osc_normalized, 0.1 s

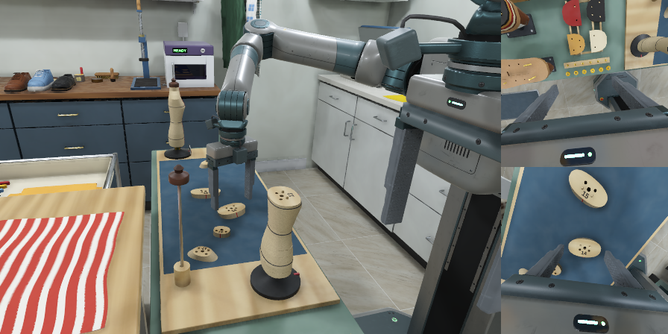R 559 -219 54, 0 0 -100, -94 -34 0, 96. L 474 352 298, 0 0 -100, 0 -100 0, 128. Base. Camera 741 579 509, -25 -88 -40, -96 26 3

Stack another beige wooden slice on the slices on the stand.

[-0.001, -0.003, -0.037, 0.000, 0.000, 0.000, -0.51, 0.000, 0.000, 0.000, 0.000, 0.000, 0.000, -1.00, 0.000, 0.000, 0.000]
